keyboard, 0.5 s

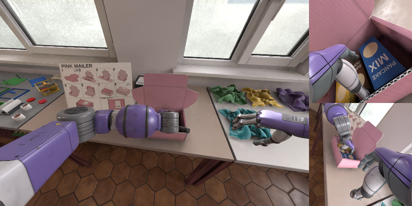R 321 324 189, -19 97 18, -70 -26 67, 60, tips 15 9 125, 24 85 125, 6 85 125, -10 40 66. L 41 484 341, -18 98 8, -10 7 -99, 96, tips 14 12 123, 23 -104 125, 6 -100 126, -10 -43 56. Base. Head 6 43. Camera 1306, 0 68 73, 100 0 0

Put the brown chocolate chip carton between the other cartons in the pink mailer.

L> r34 w1 x1 thumb 1 -1 0
